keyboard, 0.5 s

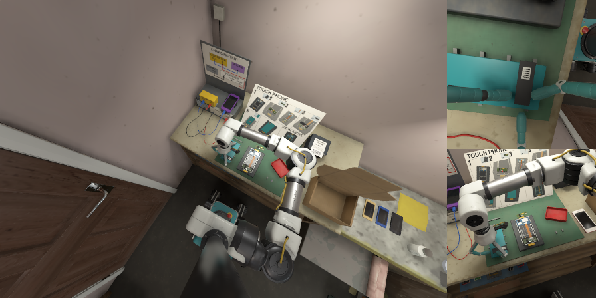R 2 949 315, 0 100 0, -79 0 -61, 34, tips 0 -23 168, 21 12 168, -20 12 167. Camera 1755, 0 93 36, 100 0 0

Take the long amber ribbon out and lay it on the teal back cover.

> r6 x1
